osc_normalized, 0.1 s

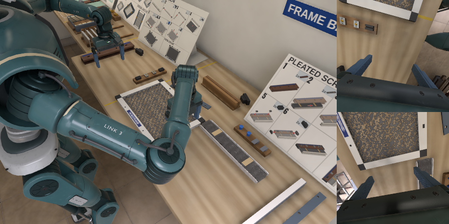R 449 -244 936, 0 0 -100, 100 1 0, 110. L 373 232 964, 0 0 -100, -100 0 0, 110. Base. Camera 77 -716 1577, 39 60 -70, 84 -54 1

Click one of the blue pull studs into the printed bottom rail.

[0.000, 0.000, 0.000, 0.000, 0.000, 0.000, -0.99, -0.082, 0.119, 0.032, 0.000, 0.000, 0.000, -1.00, 0.000, 0.000, 0.000]
